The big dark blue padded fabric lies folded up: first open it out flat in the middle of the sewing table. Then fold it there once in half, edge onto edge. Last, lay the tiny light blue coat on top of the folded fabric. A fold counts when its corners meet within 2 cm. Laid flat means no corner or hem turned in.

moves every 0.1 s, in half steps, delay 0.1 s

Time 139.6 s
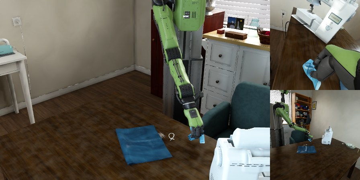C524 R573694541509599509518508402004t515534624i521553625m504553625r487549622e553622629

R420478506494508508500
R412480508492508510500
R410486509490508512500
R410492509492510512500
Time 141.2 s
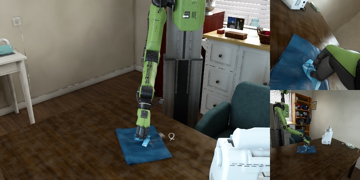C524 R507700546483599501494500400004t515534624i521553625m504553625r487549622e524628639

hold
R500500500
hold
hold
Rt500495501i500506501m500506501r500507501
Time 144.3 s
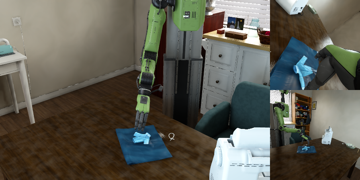C524 R506682556480598501493499400093t515493624i521601626m504601625r488602622e522633652

R483428544502506504500t500498500m500502500r500502500
R481436541500506504500i500501500
R481446537500508504500t500499500i500501500m501501500r500501500
R485462528502506504500
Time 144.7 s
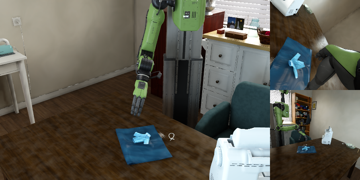C524 R503667566477597502488499401096t515490624i521604625m504603625r488604622e516633660

R489474520502504502500m500501500
R494488510
hold
R498500500500500500500
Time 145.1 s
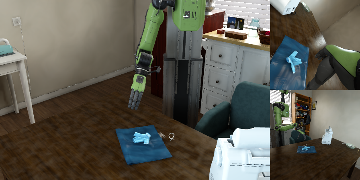C524 R501662569476597504485500401096t515490624i521604625m504604625r488605622e513633663

hold
R500500500
hold
hold
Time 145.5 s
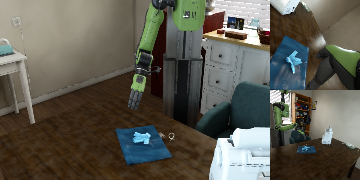C524 R500662569476597504485500401096t515490624i521604625m504604625r488605622e513633663

hold
hold
hold
hold
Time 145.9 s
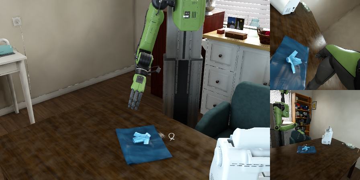C524 R501662569476597504485500401096t515490624i521604625m504604625r488605622e513633663

done
